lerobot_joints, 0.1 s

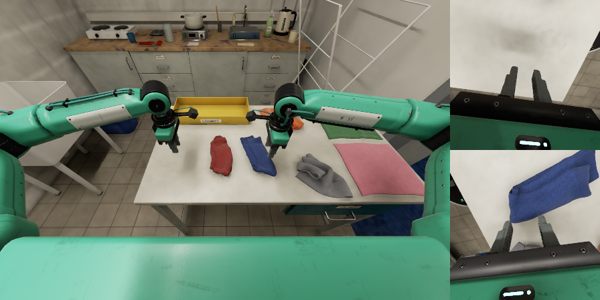R joints 88 46 -89 121 -92 90 -13, 480 -168 985, 1 0 -100, 100 -3 1, 44. L joints 85 47 -85 119 88 -93 -19, 495 187 984, -1 0 -100, -100 0 1, 26. Torso joints 642. Base. Head 0 52. Camera 129 0 1426, 62 0 -79, 0 -100 0
{"right_j1.pos": 88.4, "right_j2.pos": 45.7, "right_j3.pos": -89.3, "right_j4.pos": 121.4, "right_j5.pos": -92.0, "right_j6.pos": 89.9, "right_j7.pos": -12.6, "right_grip.pos": 40, "left_j1.pos": 84.5, "left_j2.pos": 47.4, "left_j3.pos": -84.8, "left_j4.pos": 118.7, "left_j5.pos": 87.5, "left_j6.pos": -92.7, "left_j7.pos": -18.9, "left_grip.pos": 23, "t1.pos": 641.8, "forward.pos": 0.0, "left.pos": 0.0, "turn_left.pos": 0.0, "pan.pos": -0.1, "tilt.pos": 51.6}

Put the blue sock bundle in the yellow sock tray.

{"right_j1.pos": 88.2, "right_j2.pos": 45.4, "right_j3.pos": -89.4, "right_j4.pos": 120.5, "right_j5.pos": -92.0, "right_j6.pos": 89.8, "right_j7.pos": -13.3, "right_grip.pos": 40, "left_j1.pos": 84.4, "left_j2.pos": 47.1, "left_j3.pos": -84.9, "left_j4.pos": 117.8, "left_j5.pos": 87.5, "left_j6.pos": -92.6, "left_j7.pos": -19.5, "left_grip.pos": 23, "t1.pos": 641.9, "forward.pos": 22.8, "left.pos": 0.0, "turn_left.pos": 0.2, "pan.pos": 0.0, "tilt.pos": 51.6}
